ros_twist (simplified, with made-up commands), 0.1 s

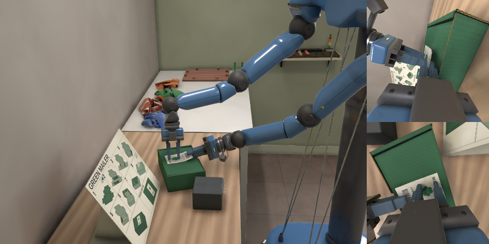R 707 -224 91, 9 26 -96, 94 -34 -1, 29. L 634 -218 88, 92 -31 -24, -24 5 -97, 5. Base. Camera 1199 1130 871, -34 -85 -39, -92 39 -4

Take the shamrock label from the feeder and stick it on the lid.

right_twist: {linear: {x: -0.003, y: 0.001, z: -0.003}, angular: {x: 0.00, y: 0.00, z: 0.00}}
right_gripper: {position: 0.029}
left_twist: {linear: {x: 0.002, y: -0.001, z: 0.007}, angular: {x: 0.00, y: 0.00, z: 0.00}}
left_gripper: {position: 0.013}
cmd_vel: {linear: {x: 0.000, y: 0.000}, angular: {z: 0.00}}
